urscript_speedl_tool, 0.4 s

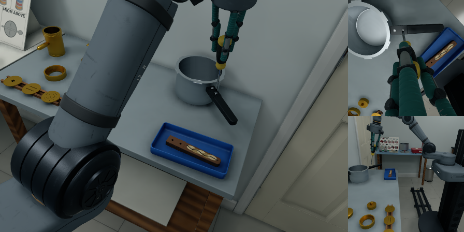R 162 328 600, 10 98 18, 86 0 -51, 31. Base. Camera 592, 7 69 72, 99 -10 0

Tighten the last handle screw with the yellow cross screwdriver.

speedl(in_tool([-0.001, 0.001, 0.001, -0.01, -0.05, -2.15]), a=5)
rq_move(255)
set_base([0.000, 0.000, 0.000])
